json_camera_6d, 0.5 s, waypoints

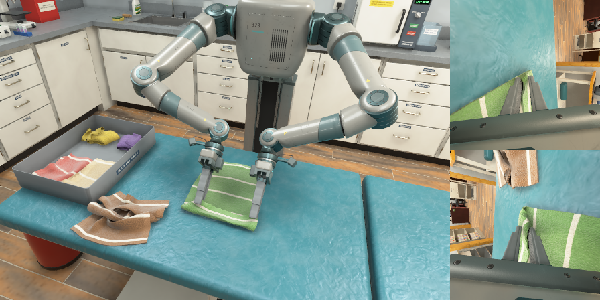R -87 172 987, -25 93 -25, 18 30 94, 18. L 93 209 940, -26 93 -24, -18 -29 -94, 18. Base. Camera 724, 3 -83 -56
{"right": {"position": [-0.087, 0.172, 0.987], "rotation": [-0.951, -0.195, 0.241, 0.177, 0.299, 0.938], "gripper": 0.018}, "left": {"position": [0.093, 0.209, 0.940], "rotation": [0.947, 0.202, -0.249, -0.184, -0.293, -0.938], "gripper": 0.018}, "base": [0.000, 0.000, 0.000]}

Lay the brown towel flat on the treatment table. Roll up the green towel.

{"right": {"position": [-0.084, 0.168, 0.994], "rotation": [-0.950, -0.198, 0.239, 0.174, 0.300, 0.938], "gripper": 0.018}, "left": {"position": [0.093, 0.206, 0.947], "rotation": [0.948, 0.201, -0.246, -0.182, -0.292, -0.939], "gripper": 0.018}, "base": [0.000, 0.000, 0.000]}
